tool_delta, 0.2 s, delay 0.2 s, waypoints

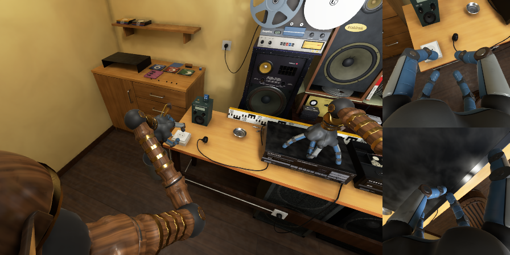R 607 685 579, 0 100 0, -46 0 -89, 6, tips 0 -12 179, 123 0 174, -1 13 179, -118 0 176. L -83 617 668, 48 71 52, 86 -50 -11, 62, tips 0 41 179, 40 0 178, 0 -40 179, -41 0 179. Camera 814, 0 66 75, 100 0 0

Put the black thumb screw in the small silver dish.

R501500490500500500494t500504498i505500497m500494497r491500495 L500499500500500500501t500501500i500500500m501499500r500500500
